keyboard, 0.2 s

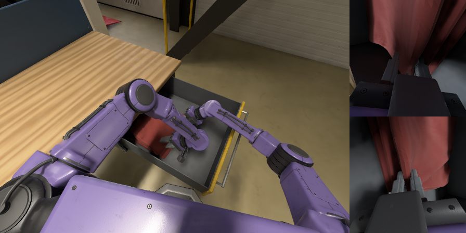R 38 689 410, -66 74 10, -66 -64 39, 15. L -51 694 283, -75 63 19, 56 76 -33, 35. Base. Head 12 57. Camera 1358, 0 84 54, 100 0 0

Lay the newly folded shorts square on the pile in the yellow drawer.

R> x4 L> d7 r1 s4 z2
